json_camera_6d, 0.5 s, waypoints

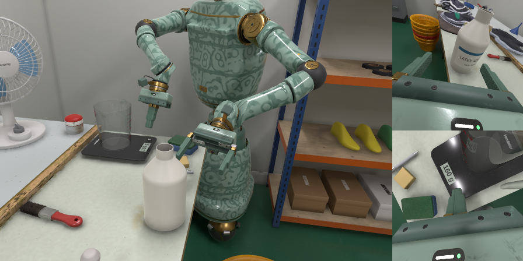R -167 -21 1012, -23 97 -3, -92 -21 32, 0. L 11 81 726, -43 61 -67, -90 -26 35, 110. Camera 495, 4 -90 -43
{"right": {"position": [-0.167, -0.021, 1.012], "rotation": [-0.301, -0.105, -0.948, -0.925, -0.211, 0.317], "gripper": 0.000}, "left": {"position": [0.011, 0.081, 0.726], "rotation": [-0.035, -0.751, -0.659, -0.901, -0.262, 0.347], "gripper": 0.110}}

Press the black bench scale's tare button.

{"right": {"position": [-0.168, -0.021, 1.012], "rotation": [-0.302, -0.106, -0.948, -0.924, -0.211, 0.318], "gripper": 0.000}, "left": {"position": [-0.008, 0.080, 0.737], "rotation": [-0.094, -0.787, -0.610, -0.870, -0.233, 0.435], "gripper": 0.110}}
